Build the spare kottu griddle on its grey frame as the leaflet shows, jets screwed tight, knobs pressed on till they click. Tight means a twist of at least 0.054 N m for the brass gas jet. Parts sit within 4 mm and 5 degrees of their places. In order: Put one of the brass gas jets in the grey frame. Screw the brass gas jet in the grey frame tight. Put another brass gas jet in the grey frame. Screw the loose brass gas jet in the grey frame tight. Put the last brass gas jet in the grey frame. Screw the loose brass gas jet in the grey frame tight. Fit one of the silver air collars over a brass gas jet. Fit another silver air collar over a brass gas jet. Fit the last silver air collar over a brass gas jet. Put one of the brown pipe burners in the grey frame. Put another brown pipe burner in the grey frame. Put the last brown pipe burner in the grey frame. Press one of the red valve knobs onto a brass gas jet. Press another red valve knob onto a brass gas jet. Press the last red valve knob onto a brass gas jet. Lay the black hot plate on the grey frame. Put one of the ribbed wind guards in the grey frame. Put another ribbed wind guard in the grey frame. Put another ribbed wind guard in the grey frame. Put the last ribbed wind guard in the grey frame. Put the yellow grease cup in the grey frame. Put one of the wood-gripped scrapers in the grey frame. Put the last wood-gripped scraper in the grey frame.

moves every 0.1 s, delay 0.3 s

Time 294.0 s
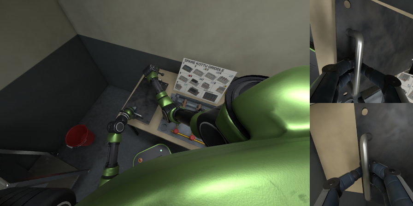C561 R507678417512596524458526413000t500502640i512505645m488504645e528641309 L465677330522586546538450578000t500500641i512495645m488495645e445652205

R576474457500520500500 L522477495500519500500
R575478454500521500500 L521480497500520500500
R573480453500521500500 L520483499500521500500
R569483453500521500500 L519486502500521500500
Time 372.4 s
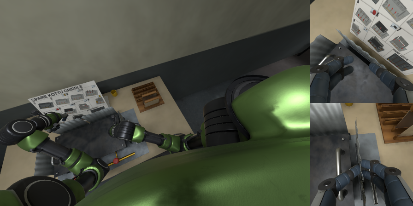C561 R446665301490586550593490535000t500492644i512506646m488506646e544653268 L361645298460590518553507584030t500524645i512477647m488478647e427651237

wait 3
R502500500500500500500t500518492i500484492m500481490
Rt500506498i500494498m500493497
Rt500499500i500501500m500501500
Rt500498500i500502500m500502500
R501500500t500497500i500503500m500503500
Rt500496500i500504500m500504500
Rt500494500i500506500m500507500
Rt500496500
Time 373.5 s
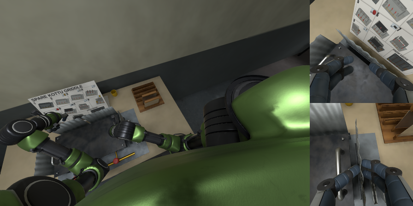C561 R446665301490586550593490536003t500489645i512509646m488508646e544653268 L361645298460590518553507584030t500524645i512477647m488478647e427651237

hold
Ri500502500
R501497498 L504499500t500504500i500496500m500496500
R502489493 L516500505t500512500i500488500m500487500
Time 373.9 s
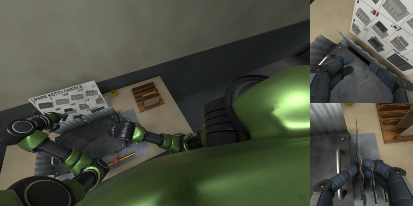C561 R446665301490586550593490535014t500484645i512514646m488515646e544653268 L361645298460590518553507584030t500524645i512477647m488478647e427651237

R505479489t500495500i500505500m500505500 L531501511t500515500i500485500m500485500
R511475493t500492500i500508500m500508500 L548501524m500488500
R519477503 L558501536
R533482522 L561503548
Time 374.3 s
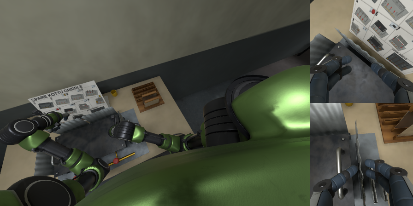C561 R446663300490586550593490536016t500483645i512516646m488516646e544653268 L365645299460590517553507584048t500533646i512468647m488468647e430651236

R545486538 L558505554
R553488549499505500500 L553508559500497497500
R557491552499511500500 L549511563500494493500
R558492552498517500500 L543513566499491489500
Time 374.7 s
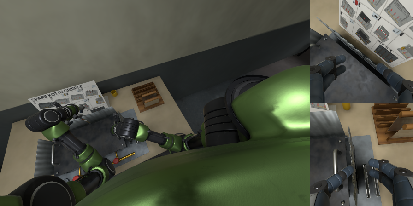C561 R455656305490586550593490536030t500476645i512523646m488523646e547653268 L384646314459590517553508585060t500539645i512462647m488462647e435652238

R559493552498522500500 L538517568499490487500
R560493552498525500500 L532520569500489487500
R561493551498526500500 L527524570501490489500
R562494550498525500500 L521529570501493492500
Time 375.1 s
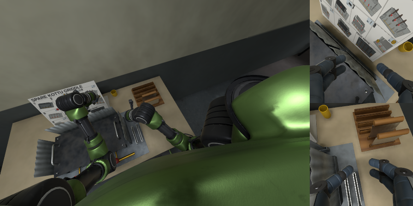C561 R474653323497588548597492521030t500476645i512523646m488523646e553653264 L399651336467594512546505589060t500539645i512462647m488462647e435650249

R562493549498524500500 L516533569
R563493548498519500500 L510538567
R564493547499514500500 L504542565
R565493546500508500500 L498548561
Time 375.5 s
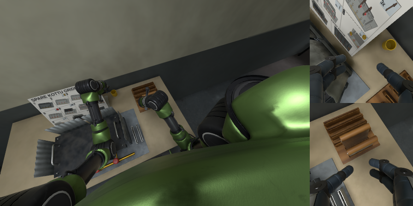C561 R495651340510589544599493492030t500476645i512523646m488523646e551653262 L408661360476597509537501593061t500539645i512462647m488462647e434644263

R566492544 L493551555
R567492543 L491549542
R568491543 L491541527
R568491543 L493527513
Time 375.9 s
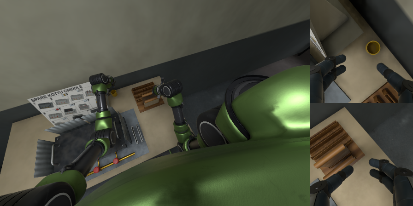C561 R517649356514590541598493480030t500476645i512523646m488523646e546653267 L409676381476597508537501593061t500539645i512462647m488462647e433636277

R565491541
R556492535
R544493528
R526495517
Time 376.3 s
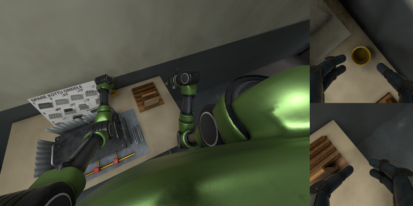C561 R540646371514590542598493480030t500476645i512523646m488523646e547653280 L407687388476597509537500593061t500539645i512462647m488462647e432632282

R512497508
hold
hold
hold
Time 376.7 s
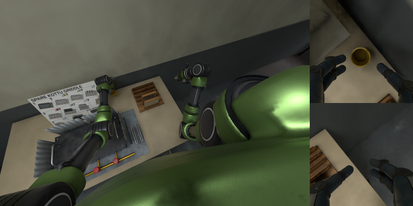C561 R551645379515590542598493480030t500476645i512523646m488523646e550651288 L406688388476597510537500593061t500539645i512462647m488462647e431632282

hold
hold
R499500498
R498499498
R497499498
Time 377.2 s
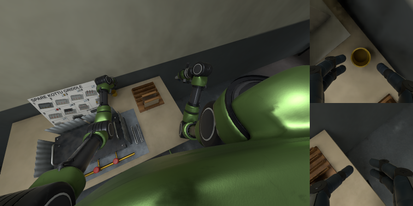C561 R551645379515590542598493480030t500476645i512523646m488523646e550651288 L406688388476597510537500593061t500539645i512462647m488462647e432632282

R498499498
hold
hold
hold
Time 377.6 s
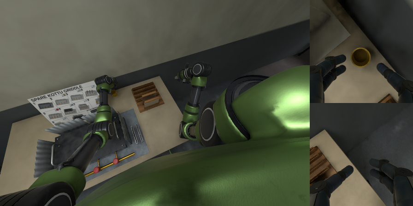C561 R551645379515590542598493480030t500476645i512523646m488523646e550651288 L406688388476597510537500593061t500539645i512462647m488462647e432632282

L498510500
L495521500t500496500i500504500m500504500
L493530501t500495500i500505500m500505500
L492530501t500495500i500505500m500505500
L494521500t500495500i500505500m500505500
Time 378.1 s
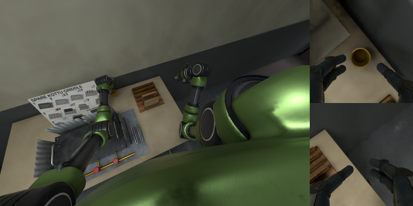C561 R551645379515590542598493480030t500476645i512523646m488523646e549651288 L405690389476597510537500593060t500539645i512462647m488462647e431632283

Lt500495500i500505500m500505500
Lt500495500i500505500m500505500
L500499499t500495500i500506500m500506500
Lt500499500i500501500m500501500
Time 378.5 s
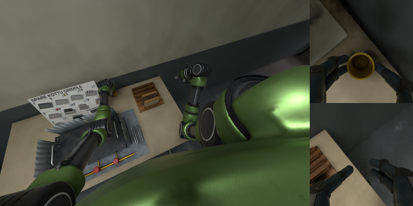C561 R551645378515590542598493480030t500476645i512523646m488523646e550651288 L404699389476597509537500593047t500533646i512468647m488468647e430630284

Lt500494499i500505499m500505499
Lt500488496i500509497m500509497
Lt500484495i500512497m500512497
hold
Lt500485496i500513497m500513497
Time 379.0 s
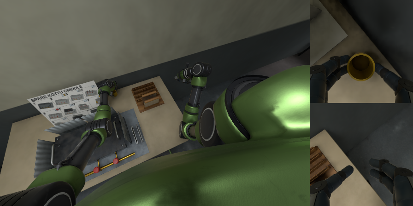C561 R551645379515590542598493480030t500476645i512523646m488523646e550651288 L403699389476597510537500593044t500531646i512470647m488470647e430630284

L500498499
hold
hold
L500485499
L500469499
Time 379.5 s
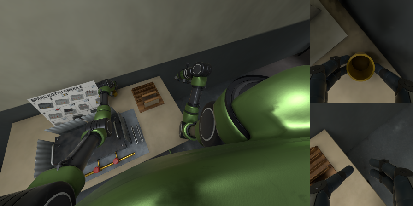C561 R551645378515590542598493480030t500476645i512523646m488523646e550651288 L403699389476597510537500593042t500529645i512471647m488471647e430630284

L502448498500499500500
L504435497500498500500
L505426494500494500500
L506423489500490500500
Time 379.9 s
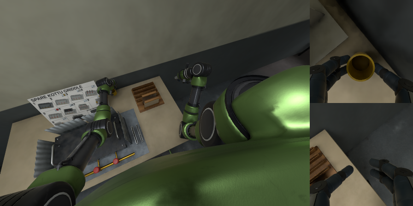C561 R551645378515590542598493480030t500476645i512523646m488523646e550651288 L404690389476597510537500593042t500529645i512471647m488471647e430631283

L506425479499486500500
L505430468499483500500
L501439453499481500500
L497449442500480500500
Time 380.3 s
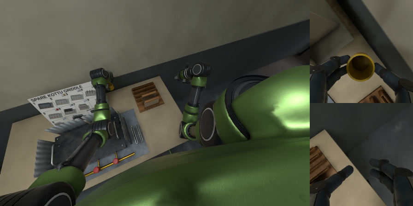C561 R551645378515590542598493480030t500476645i512523646m488523646e550651288 L405665387475597508528499596042t500529645i512471647m488471647e432632283

L493462432499479500500
L489472427499479500500
L486482424499478500500
L483488423499478500500
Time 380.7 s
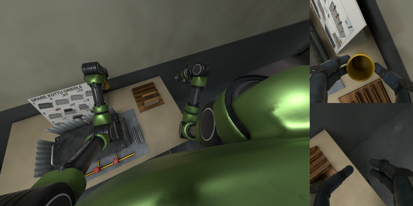C561 R551645378515590542598493480030t500476645i512523646m488523646e549651288 L405647369474597503507499600042t500529645i512471647m488471647e434636276

L482494422498478501500
L481498422498479502500
L480502423497481503500
L479505423496483504500
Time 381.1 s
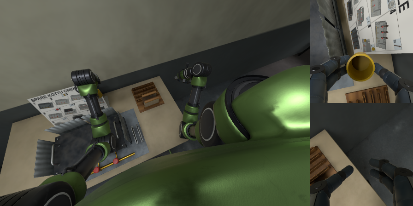C561 R551645379515590542598493480030t500476645i512523646m488523646e550651288 L400642344474597496481499598042t500529645i512471647m488471647e434644264

L478507424496484503500
L478509424496483503500
L477510424496483502500
L476512424497483502500
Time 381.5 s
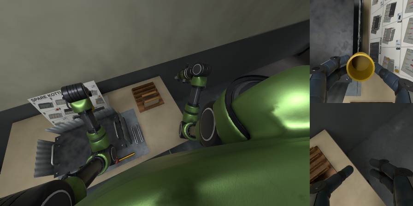C561 R551645379515590542598493480030t500476645i512523646m488523646e550651288 L393643318473595488462500592042t500529645i512471647m488471647e436649249

L475514425498483501500
L475515425499482501500
L475517425500481500500
L474518426502481499500
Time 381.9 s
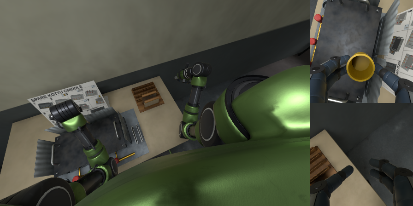C561 R551645379515590542598493480030t500476645i512523646m488523646e550651289 L385647293474595481444502583042t500529645i512471647m488471647e439653234

L474519426504481498500
L473520427505482498500
L473522427504487498500
L473525428
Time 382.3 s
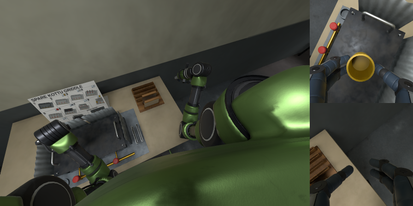C561 R551645379515590542598493480030t500476645i512523646m488523646e550651289 L377652268480595478428501569042t500529645i512471647m488471647e448653221

L473528429
L472531431
L472536434
L472541438
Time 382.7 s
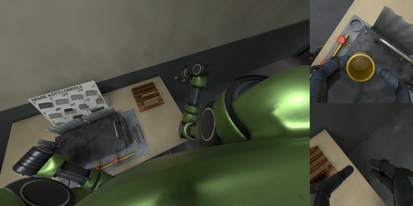C561 R550645379515590542598493480030t500476645i512523646m488523646e549651289 L368660244485597480420500560042t500529645i512471647m488471647e459652219

L475550447
L479557457
L486556472
L493548485
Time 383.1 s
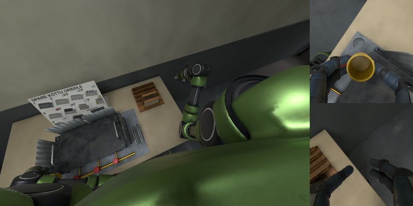C561 R550645379515590542598493480030t500476645i512523646m488523646e549651289 L359673223485597480420500560042t500529645i512471647m488471647e461652224

L497531494
L500516498
hold
hold
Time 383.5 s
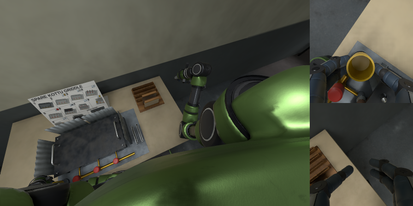C561 R551645379515590542598493480030t500476645i512523646m488523646e550651289 L355690217485597479420500560042t500529645i512471647m488471647e462652226

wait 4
L500501499
hold
hold
hold
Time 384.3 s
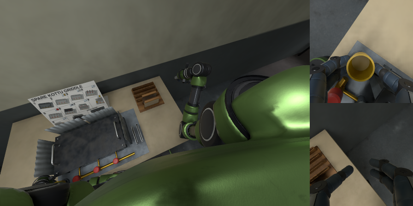C561 R550645379515590542598493480030t500476645i512523646m488523646e550651289 L355691216484597479420500560042t500529645i512471647m488471647e462652226

hold
L501501500500499500500
L501504500
L502506501
L501507500
L501507500
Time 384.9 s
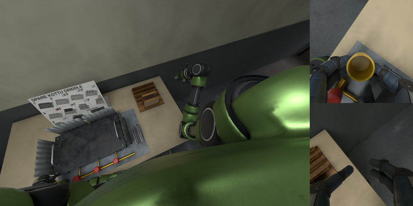C561 R550645379515590542598493480030t500476645i512523646m488523646e550651289 L355692216484597479420500560042t500529645i512471647m488471647e462652226

L500507499
L500507499
L500507499
L500507499
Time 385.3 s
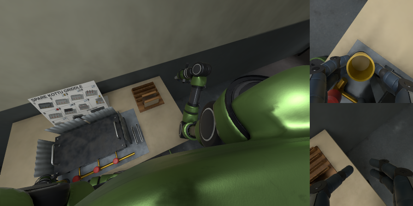C561 R550645379515590542598493480030t500476645i512523646m488523646e549651289 L355695217485597479420500560042t500529645i512471647m488471647e463652226

L500507499
hold
hold
L500499499
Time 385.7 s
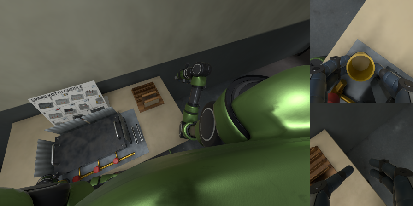C561 R550645379515590542598493480030t500476645i512523646m488523646e549651289 L355697217485597479420500560042t500529645i512471647m488471647e463652226

hold
L500500499
hold
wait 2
Lt500491498i500509498m500509498
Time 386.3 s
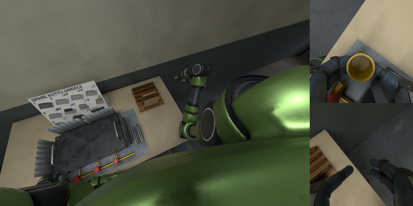C561 R550645379515590542598493480030t500476645i512523646m488523646e549651289 L355697217485597479420500560042t500529645i512471647m488471646e463652226

Lt500498500i500502500m500502500
L501500499t500501500i500499500m500499500
Lt500502500i500497500m500497500
Lt500503500i500496500m500496500
Lt500504500i500495500m500495500
Lt500505500
hold
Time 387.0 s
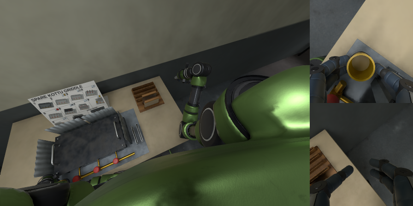C561 R550645379515590542598493480030t500476645i512523646m488523646e549651289 L355697217485597479420500560047t500532645i512468647m488468647e463652226

hold
hold
L500496500
L502486503
L505476503
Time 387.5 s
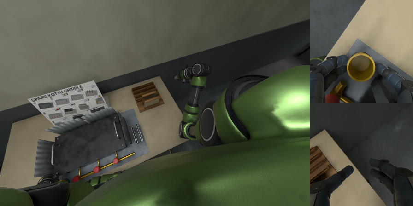C561 R550645379515590542598493480030t500476645i512523646m488523646e549651289 L355697217484597479420500560055t500537645i512464647m488465647e463652226

L508472498
L511474487t500494501i500506500m500506500
L516479468t500488501i500512500m500512500
L519484455t500488500i500512500m500512500
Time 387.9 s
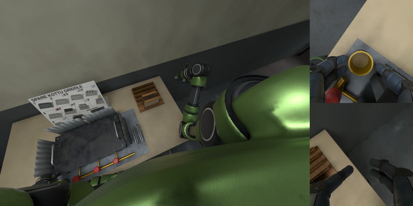C561 R550645379515590542598493480030t500476645i512523646m488523646e550651289 L356691218484596479420500560056t500537645i512464647m488464647e464651226

L518490453t500497499i500503499m500503499
L514494462t500498500i500501500m500501500
L508497477500500500500t500496499i500503499m500503499
L504499489t500489498i500508499m500508499
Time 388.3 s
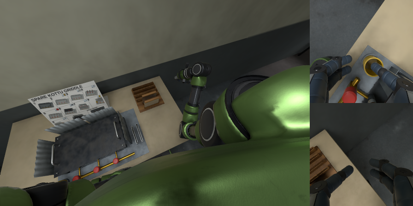C561 R550645379515590542598493480030t500476645i512523646m488523646e549651289 L362685205484597479420500560034t500526645i512475647m488475647e465651231

Lt500485495i500512497m500512497
Lt500502501i500500501m500500501
hold
B499502500
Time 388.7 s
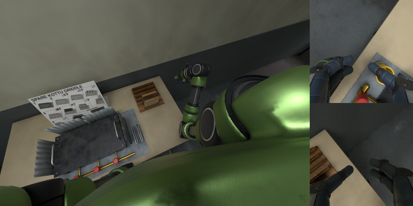C561 R550645379515590542598493480030t500476645i512523646m488523646e549651289 L364685200484597480420499560020t500518643i512481645m488481645e464651233

B495509500
Lt500501500i500499500 B487521500
B479534501
B473545501
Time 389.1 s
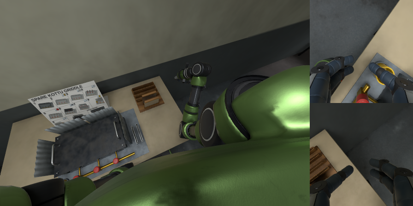C561 R550645379515590541598493480030t500476645i512523646m488523646e549651288 L364684199484596479420500560029t500524646i512478647m488478647e464651232

B470551501
B469553500
B471550501
B475542501
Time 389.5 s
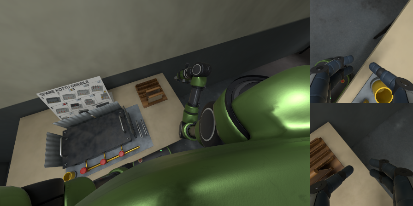C561 R550644378515590542598493480030t500476645i512523646m488523646e549651288 L364685199484597479420500560030t500524645i512477647m488477647e463651232

B481531501
B489518500
hold
hold
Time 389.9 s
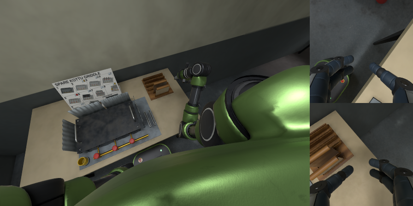C560 R551644380516589542598492480030t500476645i512523646m488523646e551651290 L365685201484597480420500560030t500524645i512477647m488477647e466651234

hold
hold
hold
hold
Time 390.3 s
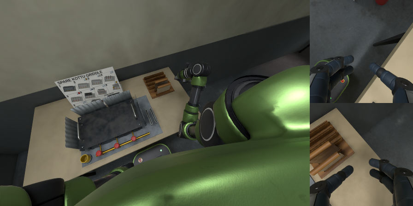C561 R550645379515590542598493480030t500476645i512523646m488523646e549651288 L364684200484597479420500560030t500524645i512477647m488477647e464651232

hold
hold
hold
hold
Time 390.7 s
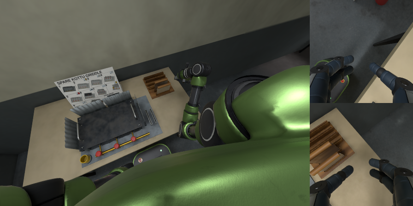C561 R551644379515590542598493480030t500476645i512523646m488523646e550651289 L364685200484597479420500560030t500524645i512477647m488477647e465651233

hold
hold
R491504500499506507500t500499500i500501500m500501500 L500488509500505500500
R482511503497513514500 L500476521499511500500
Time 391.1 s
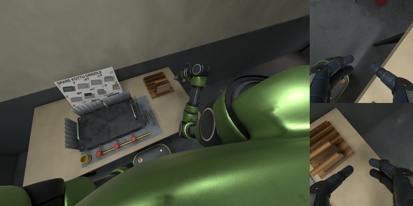C561 R550645379515590542598493480030t500476645i512523646m488523646e549651289 L364685200484597479420500560030t500524645i512477647m488477647e464651232

R472518505496521524500 L499465541498518501500
R466522506498528532500 L499462555497524502500
R463524506501531537500 L499463566497528502500
R463526505505533539500 L499464569497531502500
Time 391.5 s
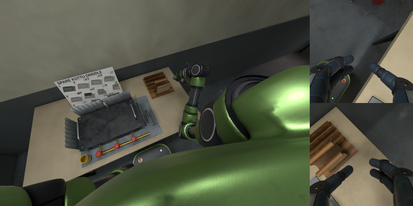C561 R545648380508592538595505468032t500475645i512524646m488524646e549651287 L364678206482596480426500568030t500524645i512477647m488477647e465651231

R463527504510533537500 L499466571497533503500
R465529503514532535500 L498467572498535503500
R470530501515528529500 L499469573498536503500
R478529500514523522500 L498469573498537503500
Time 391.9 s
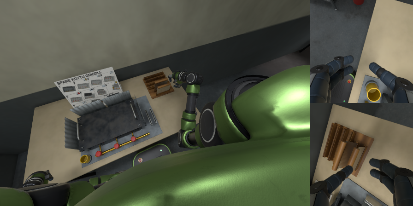C561 R532656383483589542566542438032t500475645i512524646m488524646e546653272 L363666229473595483453502588030t500524645i512477647m488477647e463652225

R488520499510515513500 L499470574499537504500
L498470574499536504500
R499503500 L499471575500535504500
L498473575500533504500
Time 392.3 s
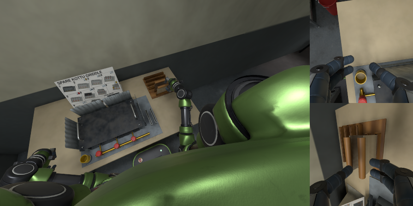C561 R523666384474575561531566432032t500475645i512524646m488524646e547652254 L362655255463593493494505600030t500524645i512477647m488477647e451653223

R500500500 L498476574501531504500
L498481571501528503500
L499490557501523502500
L500499541501517502500
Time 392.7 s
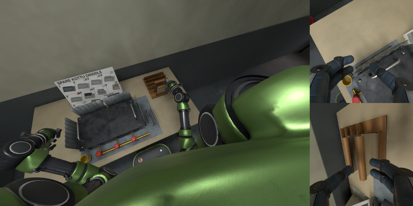C561 R523667384474573563529568432032t500475645i512524646m488524646e547652252 L361646280459591507532507595030t500524645i512477647m488477647e435653230

L500503522
hold
L501500502501501500500
hold
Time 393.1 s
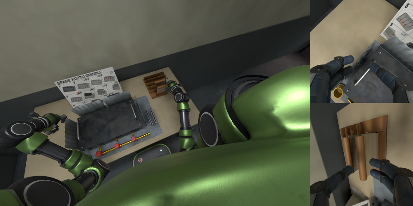C561 R523667384474573563529568433032t500475645i512524646m488524646e547652252 L361645297459590517552508585030t500524645i512477647m488477647e428651236

hold
L500500499
hold
hold
R502499499
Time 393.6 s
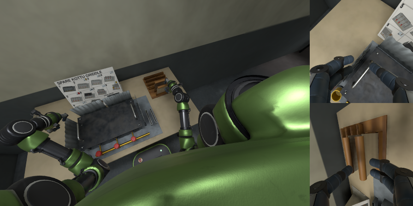C561 R523667384474573563529568433032t500475645i512524646m488524646e547652252 L361645298459590518553507585030t500524645i512477647m488477647e427651236

hold
hold
hold
R498509507500500501500
R495517514t500503500i500496500m500497500
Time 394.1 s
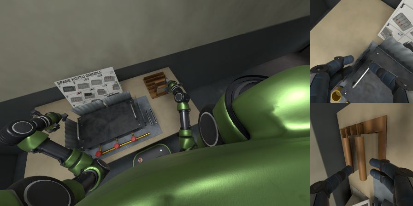C561 R523666384474573563529568433032t500475645i512524646m488524646e547652252 L361645297459590518553507585030t500524645i512477647m488477647e427651236

R492524520t500504500i500495500m500496500
R492523520t500504500
R494516514t500504500i500495500m500496500
Rt500504500i500495500m500496500
Rt500504500m500496500
